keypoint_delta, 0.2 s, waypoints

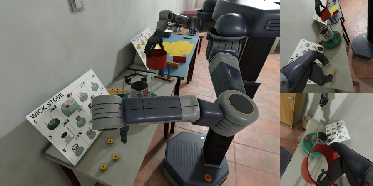R 91 408 986, 0 100 0, -65 0 -76, 96, tips 16 -26 116, 21 120 115, 4 119 119, -12 115 117, -28 109 99. L -71 436 357, 0 100 0, 6 0 -100, 39, tips 15 -20 124, 23 -73 126, 6 -74 126, -10 -40 65, -21 -39 60. Base. Camera 700, -3 59 80, 100 4 0

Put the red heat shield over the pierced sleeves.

R475483456509501493493501509t495512504i499482506m501485504r501494502 L500500500500500495500500504t500500500i500500500m500500500r500500500l500500500 B500500500
